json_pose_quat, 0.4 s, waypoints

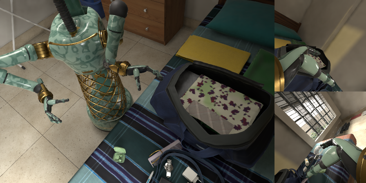R 380 -94 731, 34 94 -5, 93 -34 -10, 81, tips 13 -10 103, 18 89 104, 3 90 105. L 402 306 837, 93 34 -17, 34 -94 0, 81, tips 13 10 103, 18 -89 104, 3 -89 105. Camera 841 255 1397, -59 -1 -81, 14 98 -11
{"right": {"position": [0.380, -0.094, 0.731], "rotation": [0.424, -0.615, -0.385, -0.542], "gripper": 0.081, "thumb": [0.013, -0.010, 0.103], "index": [0.018, 0.089, 0.104], "middle": [0.003, 0.090, 0.105]}, "left": {"position": [0.402, 0.306, 0.837], "rotation": [0.112, -0.754, -0.133, -0.633], "gripper": 0.081, "thumb": [0.013, 0.010, 0.103], "index": [0.018, -0.089, 0.104], "middle": [0.003, -0.089, 0.105]}}

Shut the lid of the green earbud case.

{"right": {"position": [0.380, -0.094, 0.693]}, "left": {"position": [0.402, 0.307, 0.799]}}
